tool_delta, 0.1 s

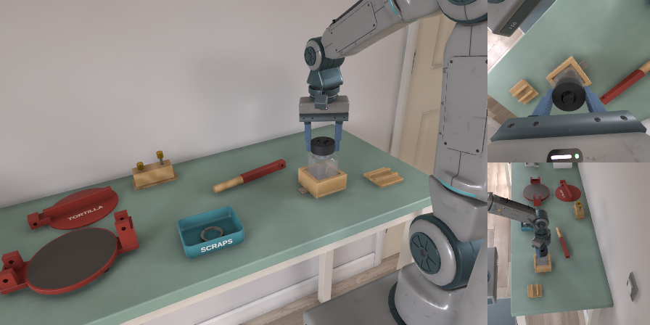R 167 374 743, 2 100 1, -98 1 19, 57. Camera 494, -4 48 88, 100 8 0

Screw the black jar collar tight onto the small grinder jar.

R499499502500498559488
